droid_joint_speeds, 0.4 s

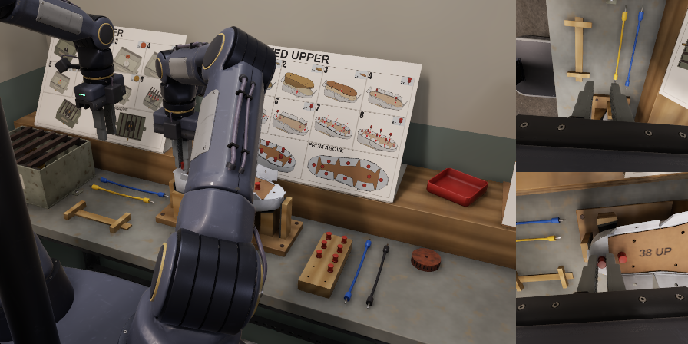R joints -27 67 18 57 -34 74 50, 528 121 138, 0 0 -100, 1 -100 0, 11. L joints 1 25 -4 91 -20 64 -86, 485 289 200, 0 0 -100, 100 0 0, 22. Torso joints 524. Base. Camera -352 -447 689, 80 35 -49, 40 -91 1

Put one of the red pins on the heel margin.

[0.00, 0.01, -0.01, 0.01, 0.00, -0.02, 0.01, 0.80, 0.00, 0.00, 0.00, 0.00, 0.00, 0.00, 0.00, 0.80, 0.000, 0.000, 0.000, 0.000]
